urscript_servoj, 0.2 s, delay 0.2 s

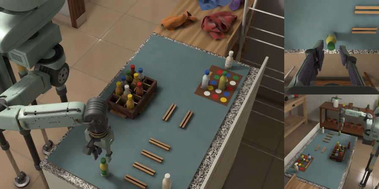R joints 86 106 -72 107 111 -101 -64, 615 -216 140, 0 0 -100, 100 0 0, 36. Torso joints 613. Base. Camera 1096 -781 1273, -33 58 -74, 87 49 0
servoj([1.4986, 1.8560, -1.2645, 1.8671, 1.9403, -1.7644, -1.1196])
rq_move(179)
set_torso([0.613])
set_base([0.000, 0.000, 0.0000])

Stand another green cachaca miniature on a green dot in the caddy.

servoj([1.5034, 1.8171, -1.2965, 1.9004, 1.8990, -1.7395, -1.1096])
rq_move(255)
